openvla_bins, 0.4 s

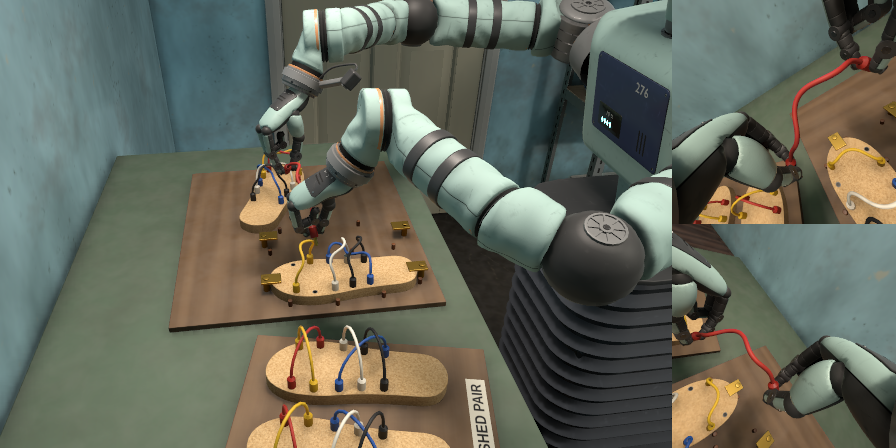R -78 -91 878, 11 88 46, -88 31 -37, 1, tips 16 29 104, 15 48 106, 5 38 53. L -32 7 812, 4 68 74, 95 -24 18, 0, tips 13 -31 104, 13 -49 105, 5 -37 57. Base. Camera 632, 0 -83 -56

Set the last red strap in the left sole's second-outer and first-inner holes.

128 147 140 101 135 118 0 128 128 128 128 128 128 128 128 128 128 138 139 149 120 135 0 128 128 128 128 128 128 128 128 127 128 128 128
